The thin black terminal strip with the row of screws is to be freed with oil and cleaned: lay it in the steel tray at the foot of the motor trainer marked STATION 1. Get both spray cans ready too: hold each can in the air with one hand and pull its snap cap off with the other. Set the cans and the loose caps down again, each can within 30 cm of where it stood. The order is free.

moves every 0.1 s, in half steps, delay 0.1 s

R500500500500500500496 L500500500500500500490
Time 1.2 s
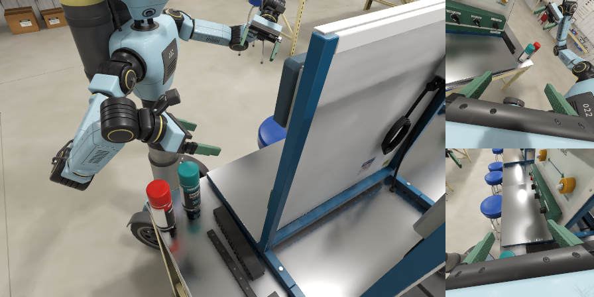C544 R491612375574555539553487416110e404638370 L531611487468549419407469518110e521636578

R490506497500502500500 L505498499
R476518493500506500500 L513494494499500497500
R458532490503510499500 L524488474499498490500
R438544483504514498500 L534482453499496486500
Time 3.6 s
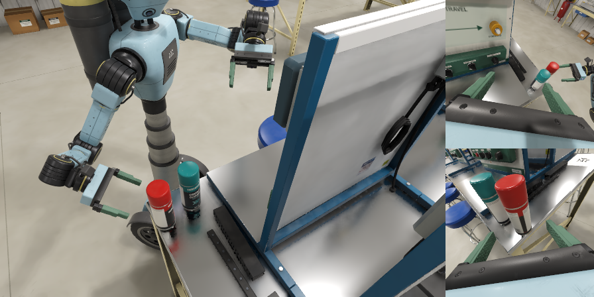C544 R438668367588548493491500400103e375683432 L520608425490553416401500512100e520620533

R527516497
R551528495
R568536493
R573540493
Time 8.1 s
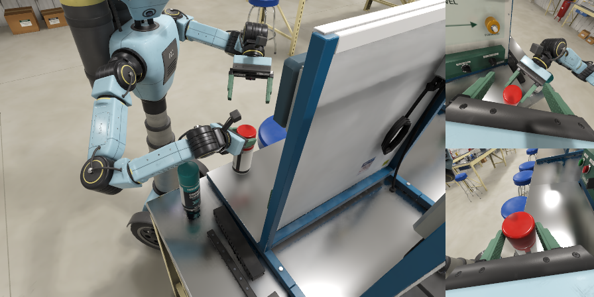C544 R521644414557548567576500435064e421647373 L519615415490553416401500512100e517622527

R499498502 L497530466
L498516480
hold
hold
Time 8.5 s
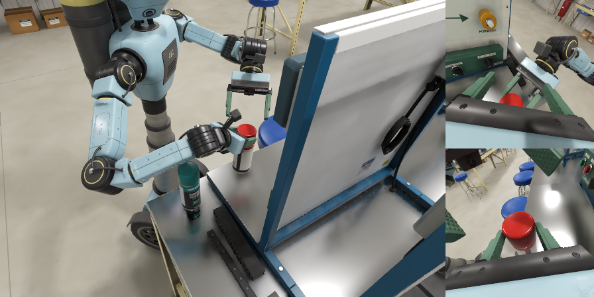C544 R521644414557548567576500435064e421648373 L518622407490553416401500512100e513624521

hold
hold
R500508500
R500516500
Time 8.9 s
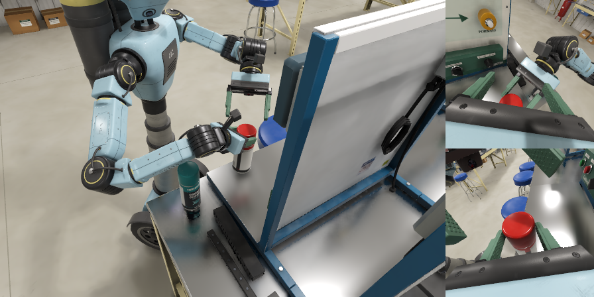C544 R521644414557548567576500435064e421648373 L518622407490553416401500512100e513624521

R500516500
R500512500
hold
hold
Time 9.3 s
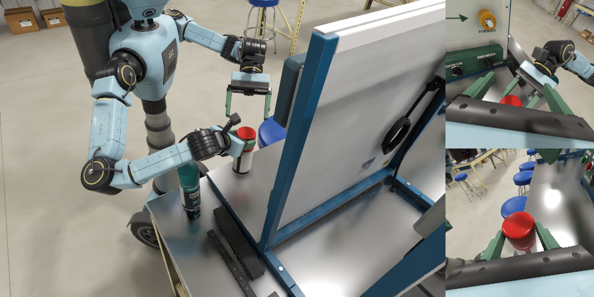C544 R521647414557548567576500435064e420649373 L518622408490553416401500512100e513624521

R500504500
hold
R500504500499500502540
hold
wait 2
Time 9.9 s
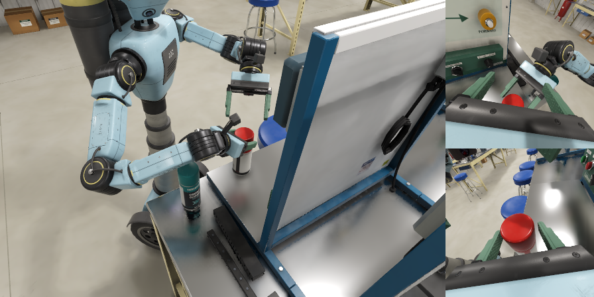C544 R521647414557548567576500435088e420649373 L518622408490553416401500512100e513624521

hold
hold
R502502501 L501500503500502500500
R502506504500506500500 L506496517502508501500
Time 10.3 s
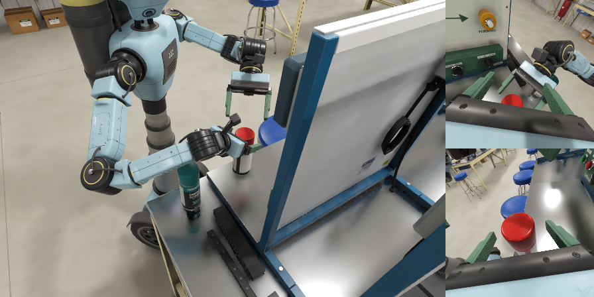C544 R521647414557548567576500435104e420649373 L518622408490553416401500512100e513624521

R505512507500516500500 L514492536503514499500
R508520514499524502500 L522488554503522499500
R510526515499532502500 L524490567503528499500
R508530514499536502500 L522498563503526499500
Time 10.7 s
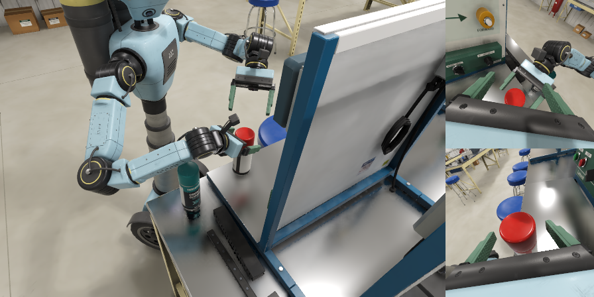C544 R522651416565549558566500425104e416648373 L521620416480555419403500524100e517624527

R504532514500536500500e476508505 L517504551503520499500
R500534509500536500500e481516510 L510506531503512499500
R496538502499538502500 L505504515
R488542493499538502500 L501502505
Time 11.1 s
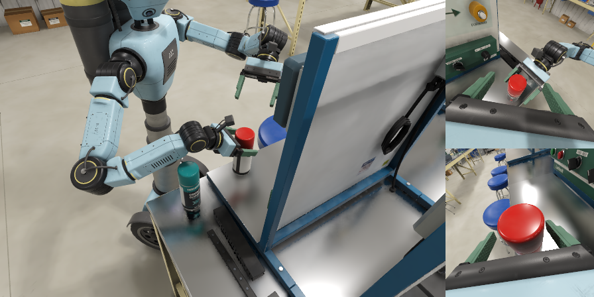C544 R523658419578550538544500410104e411651374 L525620426470556423407500537100e518625531

R483544486500536500500
R491546483498530499500
R505546487497524501500
R519536495499514502500
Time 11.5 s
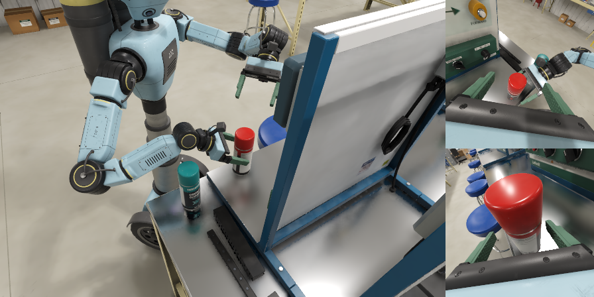C544 R521668416585550518521500402104e407662381 L525620426470556423407500536100e518625531

R523522500
R515510502500502500500
hold
R500500500
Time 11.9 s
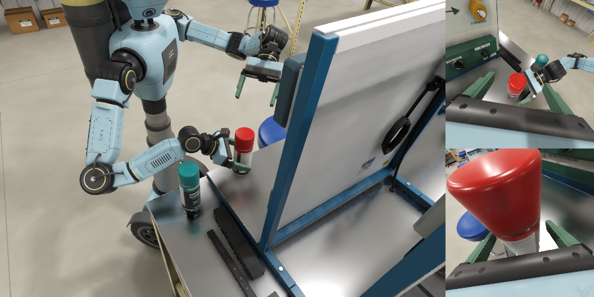C544 R524672416585550514516500401104e410666384 L525621426470556423407500536100e518625531

hold
hold
hold
R500500500500500500460
R500500500500500500460
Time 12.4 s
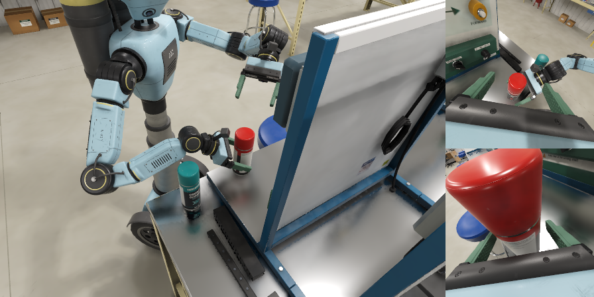C544 R524672416585550514516500401104e410666384 L525620426470556423407500536100e518625531

R500500500500500500460
R500500500500500500460
R499500502500500500460
R500500500500500500490
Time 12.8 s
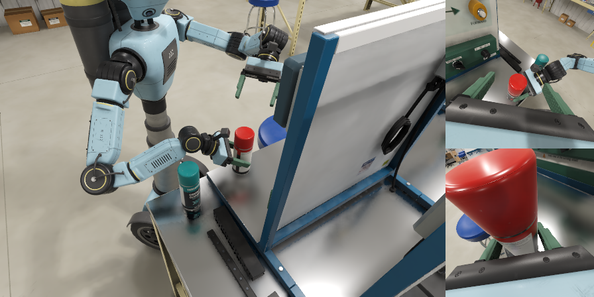C544 R524672416585550514516500401065e410666384 L525620426470556423407500536100e518625531

R498490499500496500490
R497472498500492500490
R499448495500488500500
R500430491500482500500
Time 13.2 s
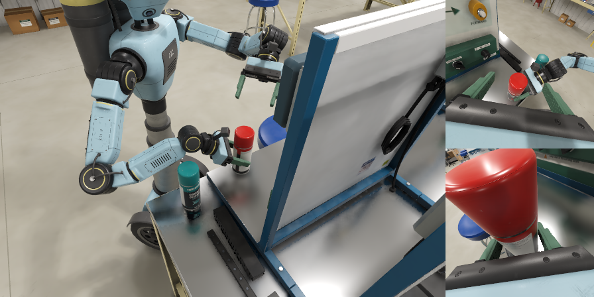C544 R524670415585551516519500402065e410663382 L525621426470556423407500536100e518625531

R503436490500476500500
R508462493500472500500
R508484498501468498500
R499492502501466498500
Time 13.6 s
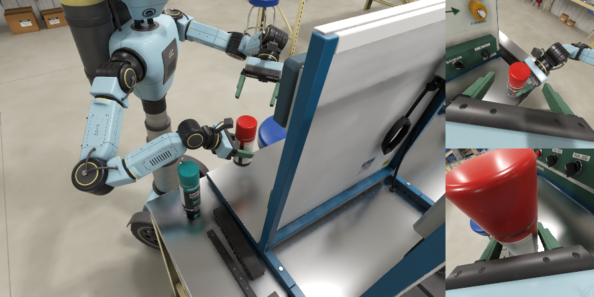C544 R525658414581551530535500406065e413651374 L525620426470556423407500536100e518625531

R490494506501470498500 L499504495
R488494509500474500500 L493512484
R489496507500478500500 L487524470e487512474
R493496505500484500500 L483538453
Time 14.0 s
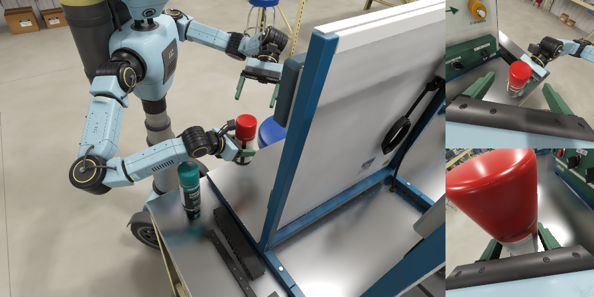C544 R523656415571550549557500418065e414647372 L524622424470556423407500536100e517626528

R495498501500490500500 L478546446
L479546449
L484538459500500500500
R500500500 L489526471
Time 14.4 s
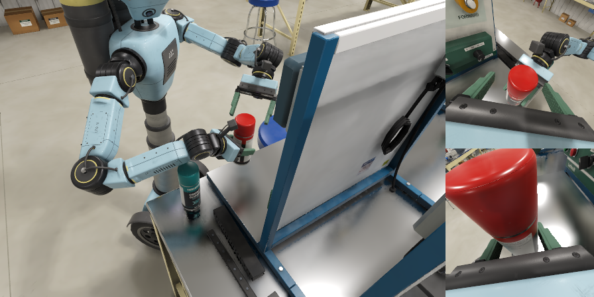C544 R522656416568551554562500422065e414648372 L520631414470556423407500537100e513628522

L493516484
L497506494
L500502500
hold
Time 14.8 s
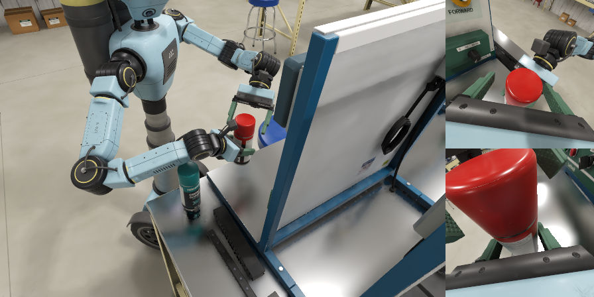C544 R523656416568551553562500422065e414648373 L518634410470556423407500537100e511629519

hold
L495500497500500500460
L490500494500500500460
L490500497500500500460
L496500500500500500460
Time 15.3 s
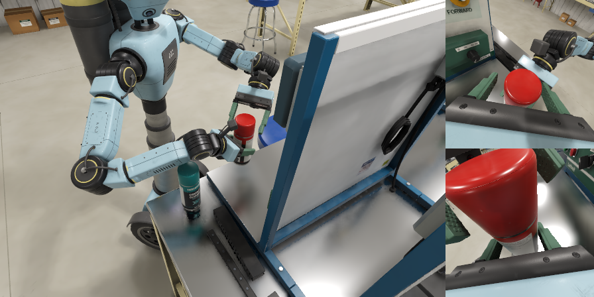C544 R523657416568551553562500422065e414648373 L517635409470556423407500537081e511629518

L500500500500500500460
L503500499500500500490
L500498500500500500490
L500498500500500500490
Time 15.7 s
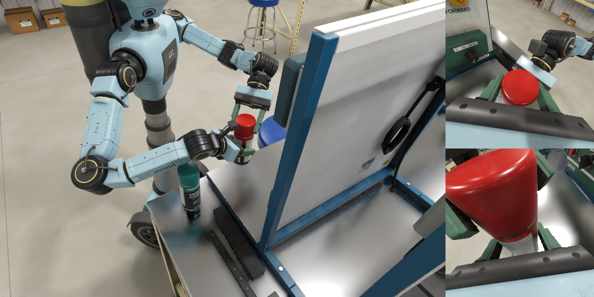C544 R523656416568551554562500421065e414648373 L517635409470556423407500537065e511629518

hold
L502498501
L502484501
L502466501
L500450500
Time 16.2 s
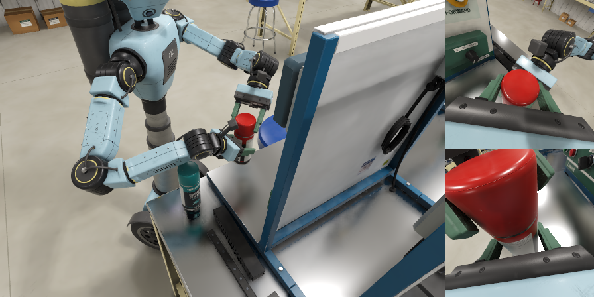C544 R523656416567551554562501421065e414648372 L517633409470556423407500537065e511629518

L498452499
L498460499
L500470500
L500482500
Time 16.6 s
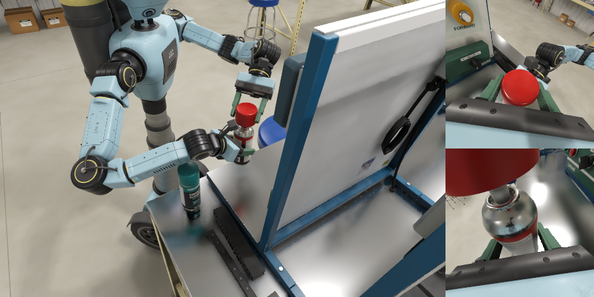C544 R523657416568551553562500422065e414648373 L517623409469556423407500537065e511621517

hold
hold
hold
R499494486500504500500 L505486512500494500500
R498488464500512500500 L513474526500488500500
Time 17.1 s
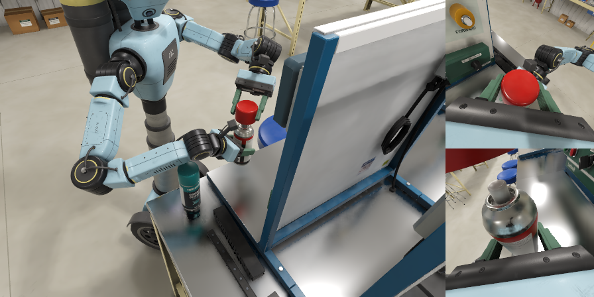C544 R523656415568551553562500421065e414647372 L517622409470556423407500536065e512620518

R495482437500522500500 L533484542498482499500
R493478415500528500500 L553510549500478500500
R493476399500532500500 L565542544500480500500
R492476394500534500500 L567566531500484500500e510548535
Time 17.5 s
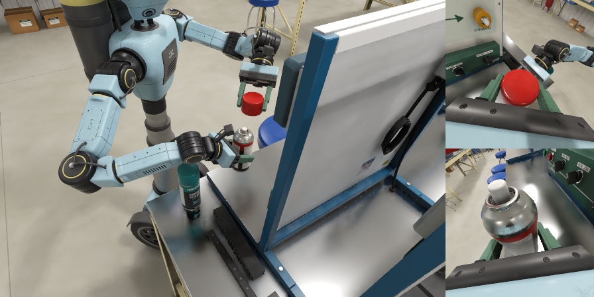C544 R521653403575550543550500413065e408641370 L524620417480556420403500525065e516622526

R488480392500536500500 L567580524500488500500
R485484390500536500500 L563582520500490500500
R483490389500536500500 L562586517500492500500
R481496388498536499500 L560586516500492500500
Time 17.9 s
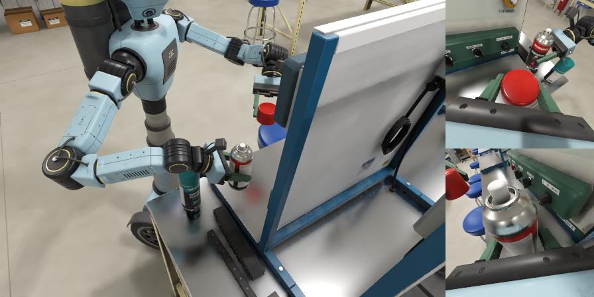C544 R518649377584550520523501403065e399639371 L539638423488556418401500514065e517634533

R477504390498534499500 L562586517503492499500
R474510393500532500500 L560586516501492498500
R470520395499530502500 L559586513500492500500
R466530398499530502500 L558586515500492500500
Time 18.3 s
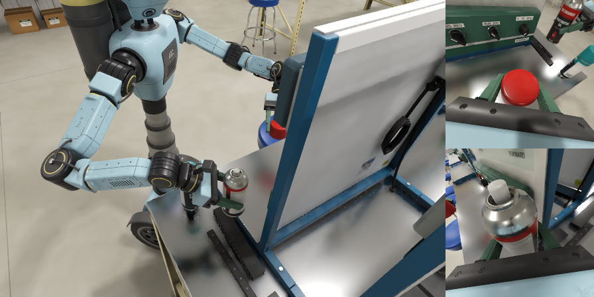C544 R514649356587550502502500400065e396642373 L551654426492556418400500510065e516639533

R463540403500528500500 L552584514500492500500
R460546408500524500500 L542582510500494500500
R461550411500522500500 L527572506500496500500
R462552414498522499500 L512560502
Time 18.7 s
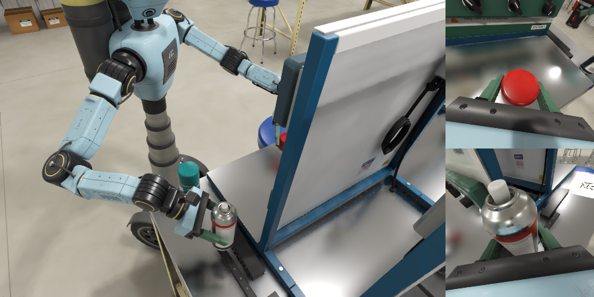C544 R505659333585551483480500402065e394648376 L563674429496556417400500504065e512641527

R462554421498522499500 L503544502
R465556429500520500500 L501528503
R475558451499514502500 L500514500
R488556472
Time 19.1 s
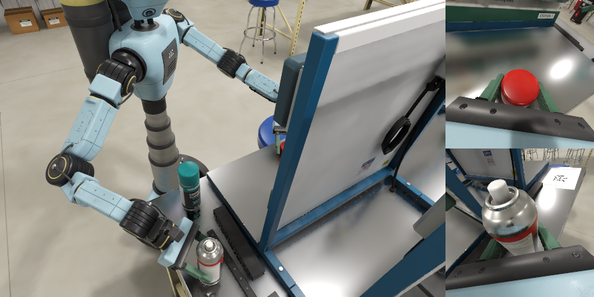C544 R497671316581550470465501406065e394652378 L564682429497556417400500503065e510641523

R497546489500502500500
R501532498
R502516501
hold
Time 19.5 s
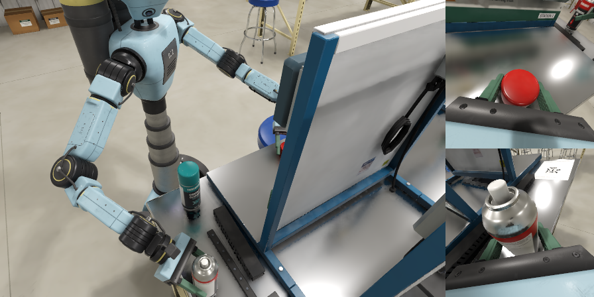C544 R496680314581550469464500407065e395655380 L564682429498556417400501503065e510641523

hold
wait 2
R502502501500500500525 L499508502502500501521
hold
hold
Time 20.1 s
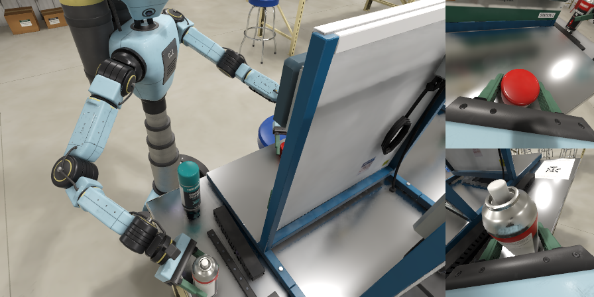C544 R496680314581550469464500407069e395655380 L564683429497556418400501504075e510641523

hold
hold
hold
R489498503 L500488500
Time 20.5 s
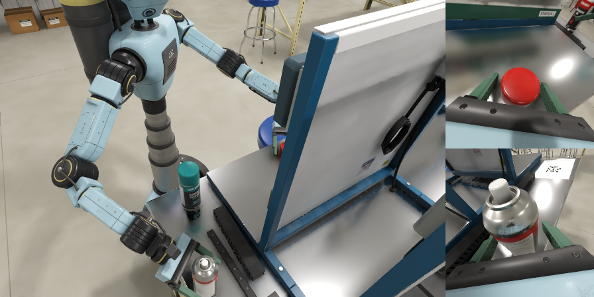C544 R497680314581550469464500407090e395655380 L564683429497556418400500503086e510641523

R471494511 L500466500
R449488529500496500500 L490442497
R432478546500490500500 L476418489500504500500
R427468564501484498500 L457410478499508502500
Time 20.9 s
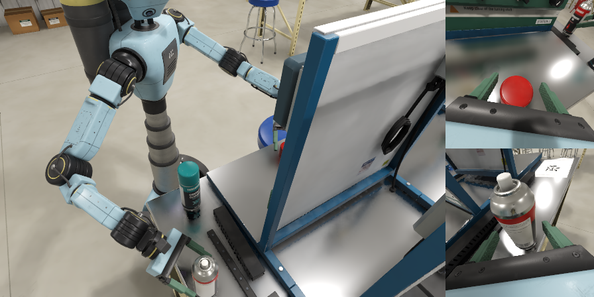C544 R489679319581550470466500406090e389656382 L563674428497557418400500504086e512641527

R431460576501476498500 L444410468497512501500
R440460588499472497500 L435416469498512499500e507486500
R447466597500468496500 L429414475500512500500e503488502
R449476605502466497500 L428414484500510500500
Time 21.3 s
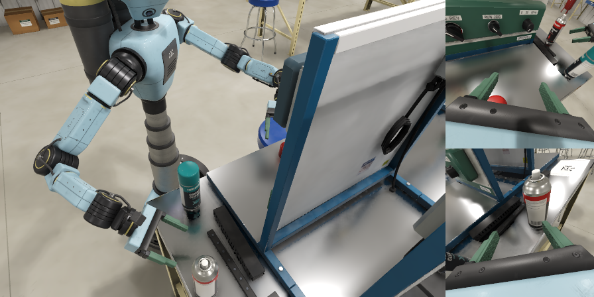C544 R474671336586549484482500402090e375658392 L550655422490556418401500512086e514638529

R454484609502466497500 L428416493500508500500
R458490610500466496500 L426418501500508500500
R461496609500466496500 L427418507497508501500
R465500602501470498500 L434424511497506501500
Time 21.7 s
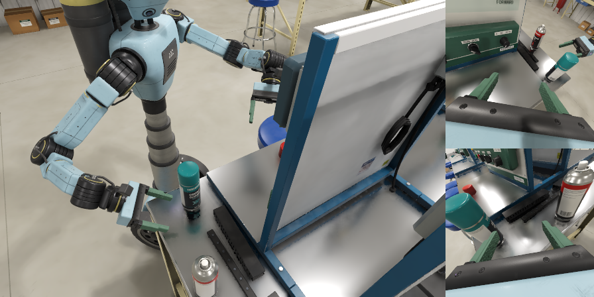C544 R464668359588547506506500400090e365661404 L534637421485556419402500518086e516634531

R469502591501474498500 L443434511500504500500
R477502572501478498500 L455450511500504500500
R484502548501484498500 L468464507
R491502527 L482480503
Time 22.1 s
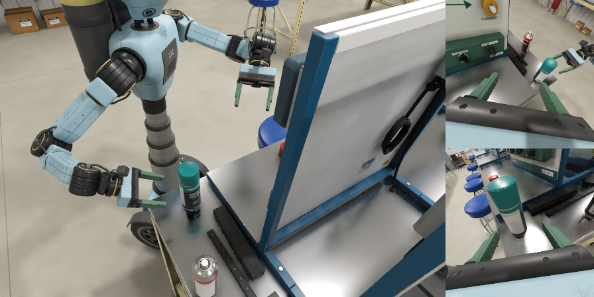C544 R458668376586546521524500403090e359662414 L522624424483555419402500521086e518629533

R498502512501496498500 L493492500
L498498499
hold
hold
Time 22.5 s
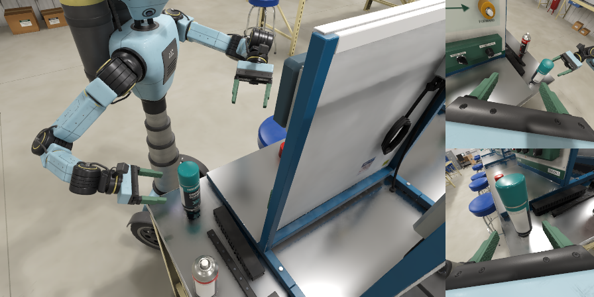C544 R457668379586545523526500403090e359663417 L521622424482555419402500521086e519628533

R519508504500500500514
R538518510
R560530516
R572538518
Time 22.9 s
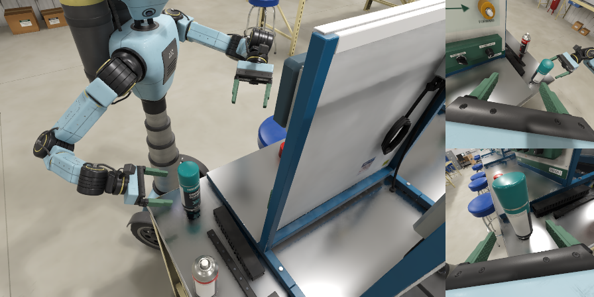C544 R463671380586545523526500404104e360664415 L521622424482555419402500521086e519628533

R571538520
R564532518
R548524513
R530516508
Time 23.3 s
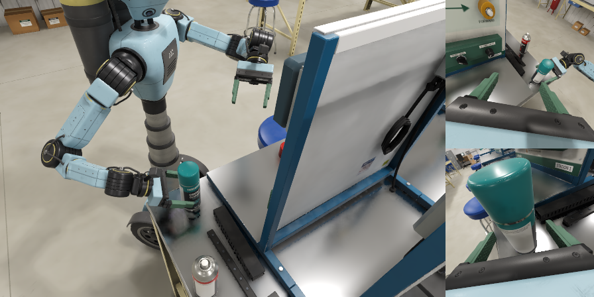C544 R478678384586545523526500404104e367668410 L521622424482555419402500521086e519628533

R514508503
hold
hold
hold
R500500500500500500460 L500500500500500500514
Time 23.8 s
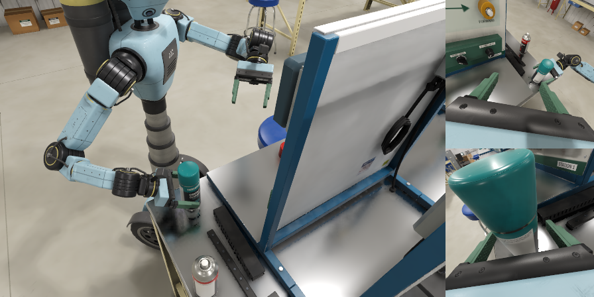C544 R481680384586545523526500403104e370669409 L521622424482555419402500521086e519628533

R500500500500500500460
R500500500500500500460
R500500500500500500460
R500500500500500500460
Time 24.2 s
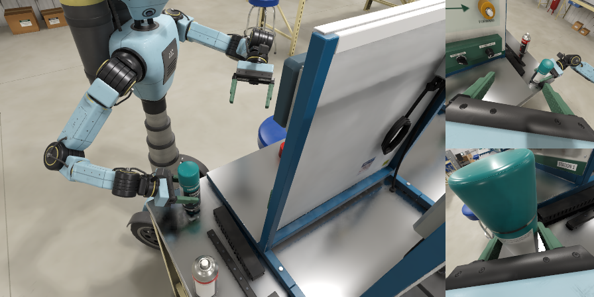C544 R481680384586545523526500403065e370669409 L521622424482555419402500521100e519628533

R500500500500500500490
R505492503500498500490
R515478506500496500490
R531458511500494500500
R546440517500490500500
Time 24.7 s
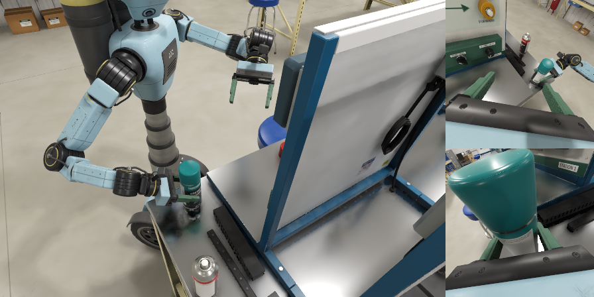C544 R483677385586545525528500404065e372668405 L521622424482555419402500521100e519628533

R558438528500484500500
R566448542500478500500
R571466557501474498500
R572484567501472498500
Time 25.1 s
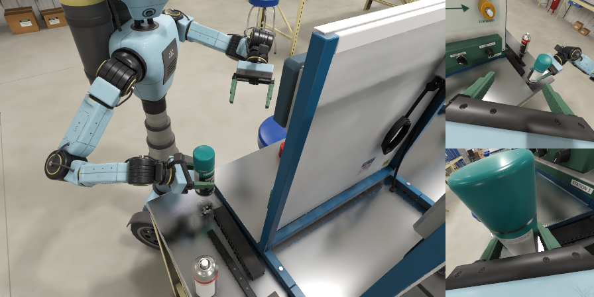C544 R496666393581546536541500409065e385663390 L521622424482555419402500521100e519628533

R571490568500472500500
R570484563500476500500
R564476553501484498500 L499504495
R557474542501488498500 L496512484
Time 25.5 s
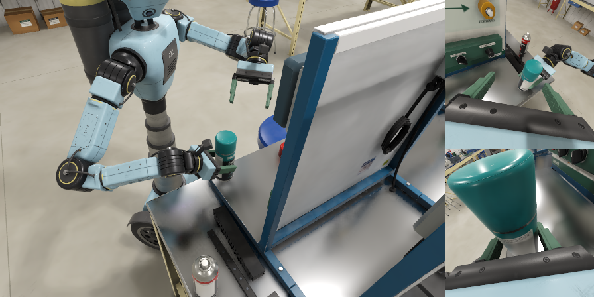C544 R510663405573546550556500417065e398659381 L521622424482555419402500521100e519628533

R545476530499492497500 L492526466
R532480521 L489540447
R518488513501498498500 L486546444
L488544449
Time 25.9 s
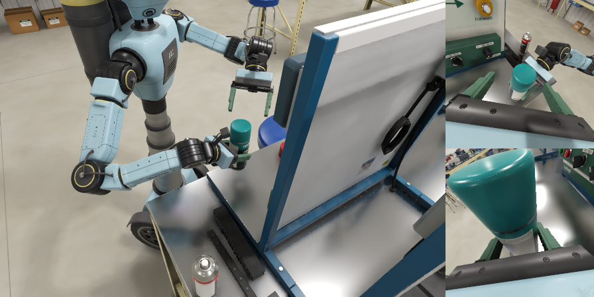C544 R520658413571546554561500421065e411657378 L519629415482555419402500522100e515630526

R501496503 L491536460500500500500
L494526471
R500498500 L496516484
hold
